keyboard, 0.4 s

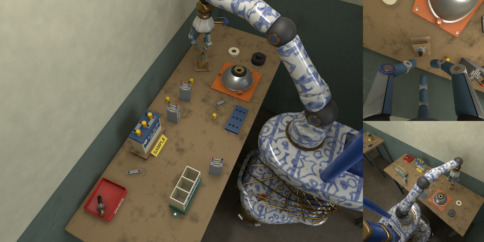R 80 887 968, -1 100 0, -53 0 -85, 34, tips 0 -25 147, 21 13 146, -22 12 146. Base. Camera 1043, -1 85 53, 100 2 0

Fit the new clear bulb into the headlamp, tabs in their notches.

> d1 f5
